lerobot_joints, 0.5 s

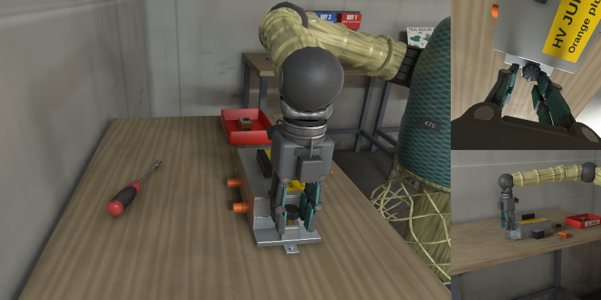R joints 106 5 77 71 -70 -85 -8, 817 179 73, -1 1 -100, -95 32 1, 37. Torso joints 494. Base. Camera 1116 522 409, -40 -80 -44, -90 43 2
{"j1.pos": 106.3, "j2.pos": 5.3, "j3.pos": 77.4, "j4.pos": 71.0, "j5.pos": -70.4, "j6.pos": -85.2, "j7.pos": -8.4, "grip.pos": 33, "t1.pos": 493.9, "forward.pos": 0.0, "left.pos": 0.0, "turn_left.pos": 0.0}

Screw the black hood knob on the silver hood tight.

{"j1.pos": 106.9, "j2.pos": 6.7, "j3.pos": 77.7, "j4.pos": 73.9, "j5.pos": -70.7, "j6.pos": -85.1, "j7.pos": -6.7, "grip.pos": 37, "t1.pos": 493.5, "forward.pos": 0.6, "left.pos": 0.0, "turn_left.pos": 0.1}
